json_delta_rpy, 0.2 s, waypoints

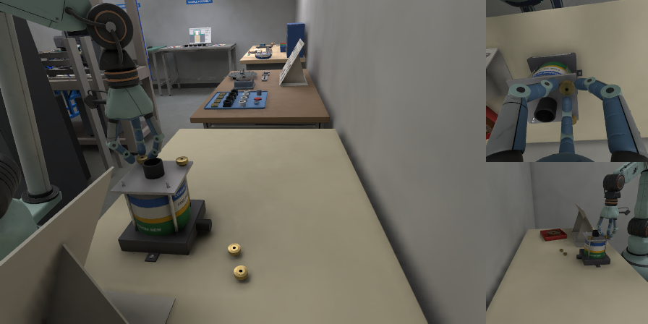R 251 105 175, 0 0 -100, 66 75 0, 30, tips 0 -24 146, 19 11 146, -20 11 146. Base. Camera 500 -430 431, -4 88 -47, 100 2 -5

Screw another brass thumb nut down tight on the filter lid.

{"arm": {"position": {"x": 0.0, "y": 0.0, "z": -5.0}, "rotation": {"roll": 0.5, "pitch": -0.1, "yaw": 55.6}, "thumb": {"thumb_x": 0.0, "thumb_y": 0.4, "thumb_z": 0.7}, "index": {"index_x": 0.3, "index_y": 0.1, "index_z": 0.1}, "middle": {"middle_x": -0.2, "middle_y": -0.7, "middle_z": 0.3}}, "base": {"forward": 0.1, "left": -0.4, "turn_left": 0.0}}
